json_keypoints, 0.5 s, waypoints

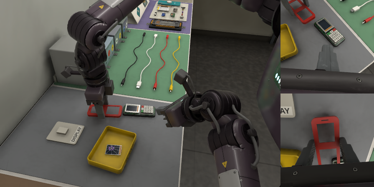R 510 -238 35, -5 -6 -100, -5 -100 7, 47. L 325 -187 86, 53 -55 -64, -72 -69 0, 0. Base. Camera 376 280 544, 2 -76 -65, -100 -4 1
{"right": {"points": [515.7, -230.6, 155.0, 511.2, -205.0, 33.2, 507.8, -271.8, 37.7]}, "left": {"points": [261.4, -120.2, 163.4, 317.7, -193.6, 86.3, 332.2, -179.8, 86.3]}, "base": [0.0, 0.0, 0.000]}

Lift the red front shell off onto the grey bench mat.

{"right": {"points": [531.1, -235.5, 133.2, 531.8, -206.4, 13.3, 529.8, -263.9, 13.1]}, "left": {"points": [262.0, -120.6, 163.2, 318.2, -194.1, 86.0, 332.9, -180.0, 86.1]}, "base": [0.1, 0.1, 0.000]}
